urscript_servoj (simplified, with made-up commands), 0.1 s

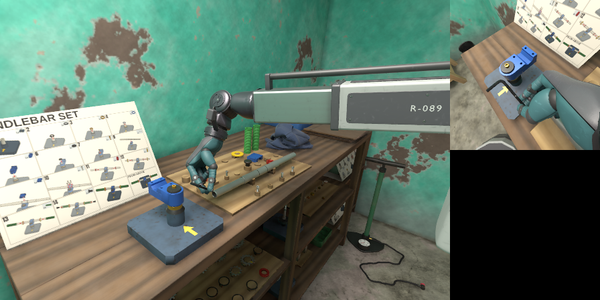R joints -27 83 161 30 -81 -6, 542 389 97, -68 9 -73, 60 64 -48, 1, tips 15 39 122, 23 55 121, 7 54 123, -8 29 64, -17 31 57. Torso joints 687. Base. Camera 16 683 433, 78 -52 -36, -55 -84 2
servoj([-0.4653, 1.4488, 0.161, 0.5247, -1.4209, -0.0978])
rq_move(253)
set_thumb([0.015, 0.039, 0.122])
set_index([0.023, 0.055, 0.121])
set_middle([0.007, 0.054, 0.123])
set_ring([-0.008, 0.029, 0.064])
set_little([-0.017, 0.031, 0.057])
set_torso([0.687])
set_base([0.000, 0.000, 0.0000])

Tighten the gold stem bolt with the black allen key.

servoj([-0.4438, 1.4425, 0.163, 0.6298, -1.4031, -0.2540])
rq_move(255)
set_thumb([0.016, 0.049, 0.118])
set_index([0.023, 0.051, 0.120])
set_middle([0.006, 0.048, 0.120])
set_little([-0.016, 0.031, 0.058])
